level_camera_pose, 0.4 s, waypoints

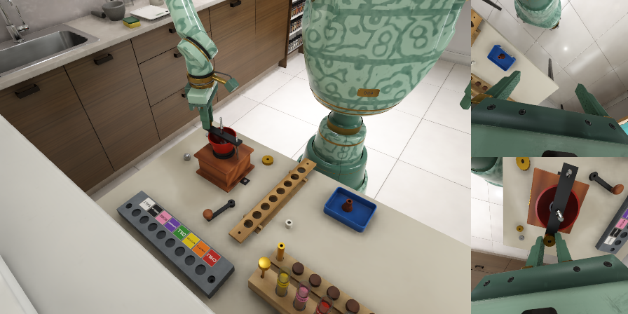R -97 487 651, 1 100 1, -21 1 -98, 23. L 519 346 493, 1 100 0, 99 -1 -13, 110. Base. Camera 654, -3 70 72, 100 4 0
R476622413501600501479501402023 L630587373501600500599499487110 B500500500

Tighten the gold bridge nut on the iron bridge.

R476623413501600501480501402035 L630586373500600500599500487110
